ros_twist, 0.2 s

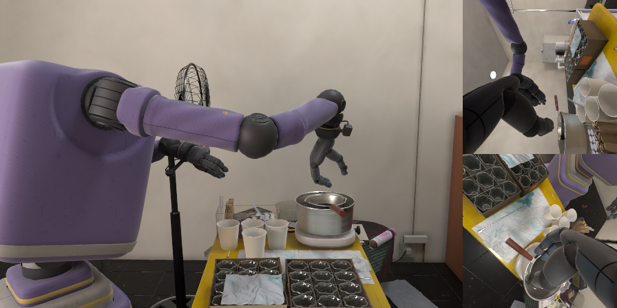R 639 -453 233, 56 -21 -80, -59 58 -56, 35, tips 17 15 106, 26 66 106, 7 66 106. L 480 -151 220, 61 -53 -59, 33 84 -43, 36, tips 17 -14 106, 26 -66 107, 7 -66 107. Camera -268 -1142 535, 61 76 -20, 77 -63 -4

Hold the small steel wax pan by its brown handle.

right_twist: {linear: {x: -0.001, y: -0.002, z: -0.037}, angular: {x: 0.00, y: 0.00, z: 0.00}}
right_gripper: {position: 0.035}
right_thumb: {thumb_x: 0.000, thumb_y: 0.000, thumb_z: 0.000}
right_index: {index_x: 0.000, index_y: 0.000, index_z: 0.000}
right_middle: {middle_x: 0.000, middle_y: 0.000, middle_z: 0.000}
left_twist: {linear: {x: -0.005, y: 0.000, z: -0.042}, angular: {x: 0.00, y: 0.00, z: 0.00}}
left_gripper: {position: 0.036}
left_thumb: {thumb_x: 0.000, thumb_y: 0.000, thumb_z: 0.000}
left_index: {index_x: 0.000, index_y: 0.000, index_z: 0.000}
left_middle: {middle_x: 0.000, middle_y: 0.000, middle_z: 0.000}
